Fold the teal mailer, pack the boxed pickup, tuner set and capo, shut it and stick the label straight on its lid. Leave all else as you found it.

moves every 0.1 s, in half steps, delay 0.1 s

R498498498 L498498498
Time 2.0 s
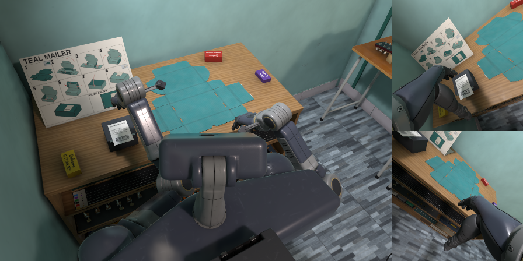C548 R550720433500600500454500589096t515488623i521606624m504606625r487607622l472604602e610721378 L449696439500600500546500411096t515512623i521394624m504394625r487393622l472396602e490700371

Lt507496501i500497499m500499500
Lt537473501i501491496m500491499r500496499
Lt557443487i503475486m500478495r498487495l497496497
Lt549419466i505470479m500462483r496472485l494491493
Lt509414453i504473478m500465480r496470480l490484486
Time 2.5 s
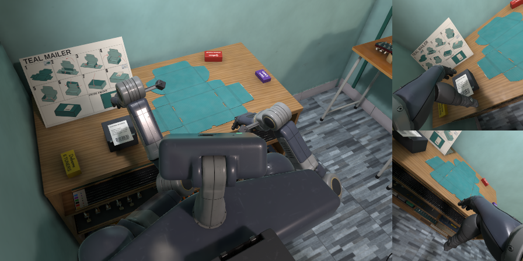C548 R550720433500600500454500589096t515488623i521606624m504606625r487607622l472604602e610721378 L449696439500600500546500411088t554486623i522384620m504383624r487388620l471395602e490699371

Lt485441465i503485485m500479484l491484485
Lt479471484m500492492r499490491l494490489
Lt487491497m501497497r499495495
Lt492496499l499497496
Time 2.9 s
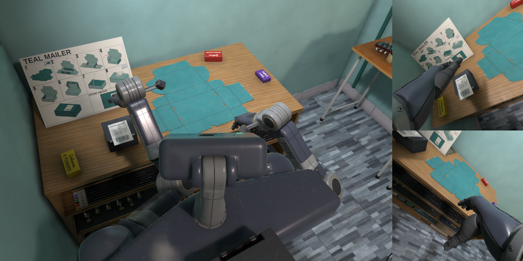C548 R550720433500600500454500589096t515488623i521606624m504606625r487607622l472604602e610721378 L449696439500600500546500411031t563401576i526360602m504349606r483357600l461380589e490699371

Rt507504501i500503499m500501500 L501500496t495497498m500498497l499497497
Rt537527501i501509496m500509499r500504499 Lm500499498
Rt557557487i503525486m500522495r499513495l497504497 Lm500501500l499498497
Rt549581466i505530479m500538483r497528485l494509493 Ll500498497
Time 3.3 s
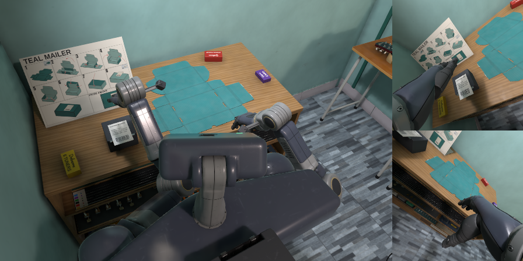C548 R550720433500600500454500589096t529495625i521609623m504609625r487608621l472604602e610721378 L449696439500600500546500411028t555396574i526360601m504346602r482355597l460378586e490700371

Rt509586453i504527478m500534480r496530480l490516486 Ll500500499
Rt485559465i503515485m501521484l491516485 Lm500499500
Rm501509492r498510491l494510489
Rt487509496r499505495
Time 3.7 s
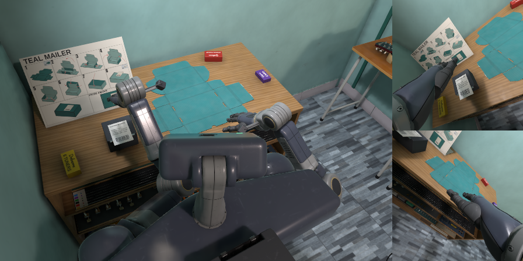C548 R550720433500600500454500589036t570593579i526639603m504650605r484640602l463618592e610721378 L449696439500600500546500411028t555396574i526360601m504347602r482355597l460377585e490700371

Rt492504499m500501499l499503496
Rl499503497 Li500497496m500500499 B500498500
B500492499
Rt499501499m500500499l499502497 L500498498m500501500 B501483498
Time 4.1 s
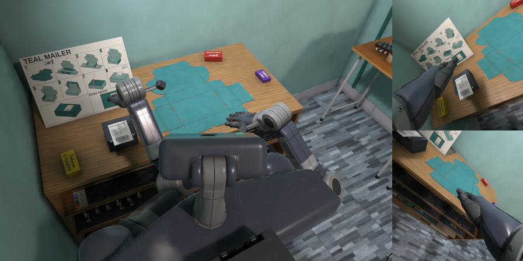C548 R550720433500600500454500589028t556603576i526640601m505652604r483645597l461621588e610721378 L450696439500600500546500411028t555396574i526360601m504346602r482355597l460377585e490700371

Rm500500499l500502497 B501475497
R506502501t500501499m500499500l500500499 B501468497
Rm500503496 Lm500499500 B501461496
Lm500499500 B502454495
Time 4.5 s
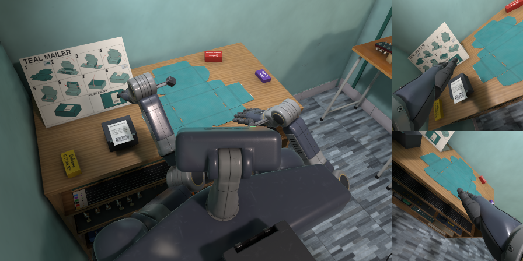C548 R560720438500600500454500589026t555604575i527640601m505649608r483645597l460623585e620721382 L459696445500600500545500411027t555396574i526360601m504347602r482355597l460377585e500700376

Rt501500500m500505494 B502450495
B502446494
Rt499500500 B502443494
Rt497501500i500503496 B502441494
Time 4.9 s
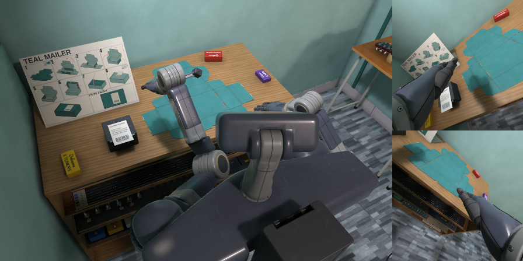C548 R578720446500600500456500590027t557604575i527640601m505650606r483645597l460622585e640721391 L478696455500600500544500410028t555396574i526360601m504346602r482355597l460377585e520700387

Rm500499500 B502440494
Rt499501500m500503496 B502440493
Rt501500500 B502442494
B502445494
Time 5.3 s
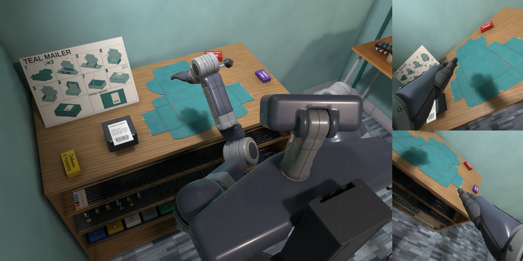C548 R607720459500600500458500591025t554604575i526640601m505648608r483645597l460622585e665721402 L507696470500600500542500409028t555396574i526360601m504346602r482355597l460377585e545700400

Rt501500500 B501448495
Rt502499500 B501453495
Rt499500500m500499500 B502459496
Rm500503496 B502466496
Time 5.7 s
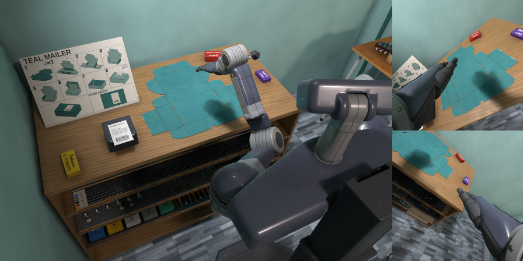C548 R628720468500600500459500591026t556604574i526640601m505650606r483645597l460622585e686721411 L528696480500600500541500409028t555396574i526360601m504346602r482355597l460377585e566700411

Rt499500500 B501473497
B500480498
Rt501500500 B500488499
hold
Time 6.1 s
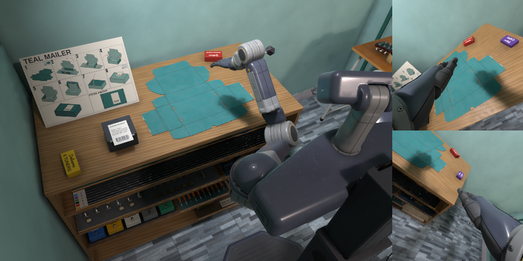C548 R642720474500600500460500592026t555604574i526640601m505650607r483645597l460622585e698721416 L543696487499600500540500408028t555396574i526360601m504346602r482355597l460377585e578700416

hold
hold
Rt501500500
hold
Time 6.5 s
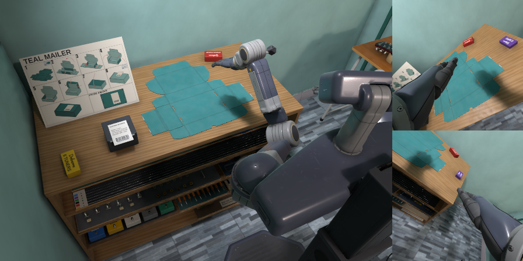C548 R643720474500600500460500592026t556604575i526640601m505650606r483645597l460622585e699721416 L543696488500600500540500408028t555396574i526360601m504346602r482355597l460377585e579700417

Rt499500500
Rt497501500
hold
Rt499501500
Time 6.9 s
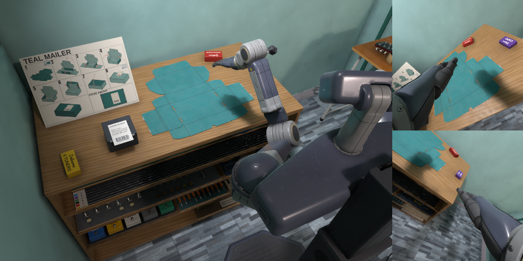C548 R644720475500600500460500592026t556604574i526640601m505650606r483645597l460622585e699721416 L544696488499600500539500408028t555396574i526360601m504346602r482355597l460377585e579700417

Rt501500500
hold
Rt499500500 L498494500502500500500
Rt499500500 L495486507504502501500e487502506
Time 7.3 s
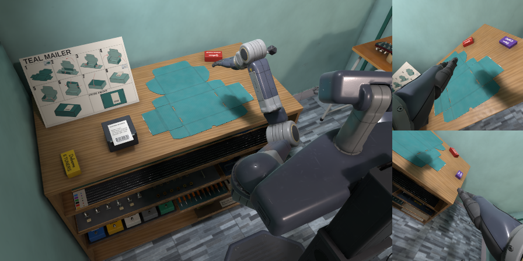C548 R643720474500600500460500592026t555604574i526640601m505650606r483645597l460622585e699721416 L544696488500600500540500408028t555396574i526360601m504346602r482355597l460377585e579700417

Rt501500500 L492478515508504501500e476502513
Rt501500500 L487470522510506503500e467500517
L484462528514506504500e456498522
L481458532516508504500e446498524
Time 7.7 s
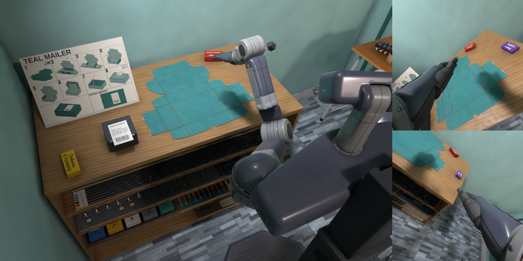C548 R643720474500600500460500592026t556604574i526640601m505650606r483645597l460622585e699721416 L542691493497600506536506407028t555396574i526360601m504346602r482355597l460377585e575699419

Rt501500500 L477460533513510506500e436498525
L473462534511510508500e424498523
Rt499500500 L469470534509512509500e416498520
Rt497501500 L465482531507512509500e409498517
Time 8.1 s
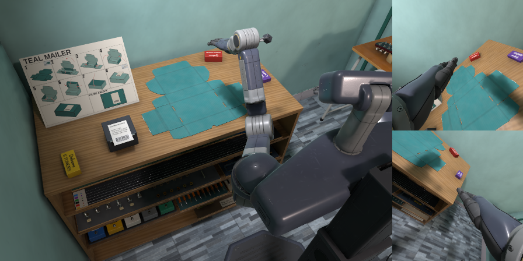C548 R643720475500600500460500592027t557603574i526640601m505650606r483645597l460622585e699721416 L536682501492599515529517406028t555396574i526360601m504346602r482355597l460377585e560699425

Rt496501500 L459496528501510506500e400498510
Rt499501500 L448512523495508505500e394494503
L437530515491506505500e392496494
Rt502499500 L428546508486504502500e391496484
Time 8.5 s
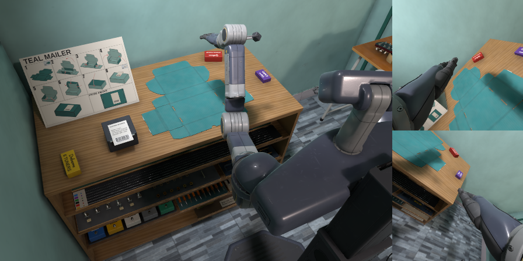C548 R643720475500600500460500592026t554604574i526640601m505650606r483645597l460622585e699721415 L526683507487598514521516404028t555396574i526360601m504346602r482355597l460377585e539697427

L417558498482500497500e394492479
L407568487479496493500e397492469
L399576473477492491500e404492464
L394576462477488489500e408492454
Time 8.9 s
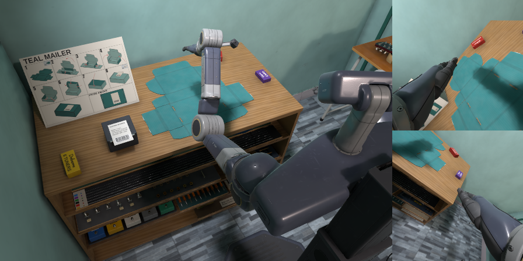C548 R643720475500600500460500592027t555604574i526640601m505650606r483645597l460622585e699721416 L507697506489599498522501402028t555396574i526359601m504346602r482355597l460377585e515696422

L395576455480484487500e416492453
L400570449480482485500e430488455
L409562446482482485500e442488457
L417552448486482486500e451492459
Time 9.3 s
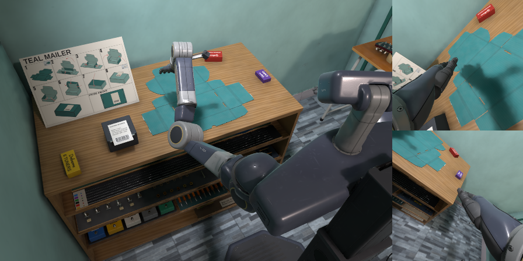C548 R643720474500600500460500592027t556604574i526640601m505650606r483645597l460622585e699721415 L485714495501598481533482407028t555396574i526359601m504346602r482355597l460377585e497694412

L429546449488482488500e461494464
L444536455489484490500e470492471
L460524466493488493500e479494477
L475514476497492495500e488498488
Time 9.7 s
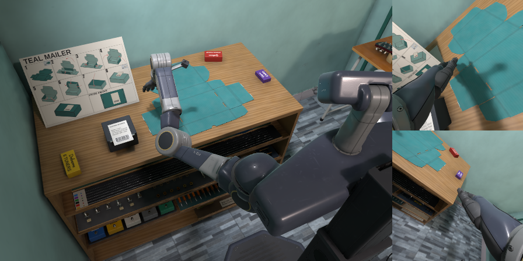C548 R643720474500600500460500592027t556604574i526640601m505650606r483645597l460622585e699721415 L472723485511596474541471414028t555396574i526359601m504346602r482355597l460377585e488692403

L488506488e495498495
hold
L500498498
hold
Rm500499500
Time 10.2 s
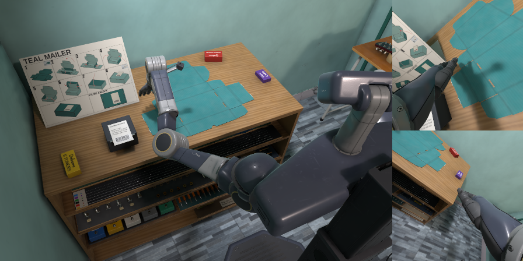C548 R643720474500600500460500592027t556604574i526641601m505650606r483645597l460622585e699721416 L469725483514595473544469416028t555396574i526359600m504346602r482355597l460377585e486692401

Rm500503496
Li501497496
L503498496
Ri500503496
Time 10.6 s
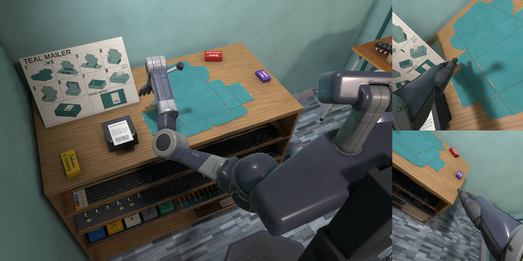C548 R643720474500600500460500592026t556604574i526641601m505650607r483645597l460622585e699721416 L469725483514595473544469416028t555396574i527359600m504346602r482355597l460377585e486692401

L501498496
hold
hold
R462502525496494497500 L504524484
R422504551493488495500 L508554475
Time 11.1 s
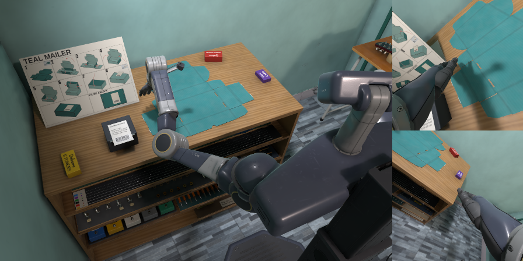C548 R642720475500600499460501592027t556604574i526641601m505650606r483645597l460622585e699721416 L469725482514595473544470415028t555396574i527359600m504346602r482355597l460377585e485692401

R406504561491484493500 L499578494
R409504559493486493500e459456603 L492584515500500498500
R411506558493486495500e450458592 L494554513
R411504558493486495500e439462586 L500514502
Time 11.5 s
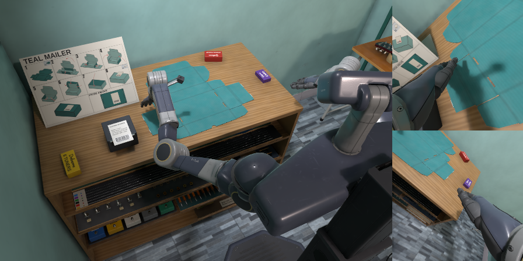C548 R625721487505600493451508587027t556604574i526641600m505650606r483645597l460622585e693712438 L469740481515595472544469416028t555396574i527359600m504346602r482355597l460377585e486701398

R411504558493486495500e430464581
R411504558495484495500e425466572
R409506559493484495500e418466565
R409506559493486495500e413464558
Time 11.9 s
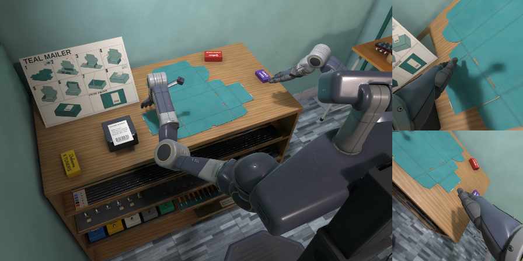C548 R603722501512598487441517579027t556604574i526641600m505650606r483645597l460622585e678704456 L469742482515595473544469416028t555396574i527359600m504346602r482355597l460377585e486702398

R410504560495486495500
R410504560495486495500
R410504560493484495500
R413508558493484495500
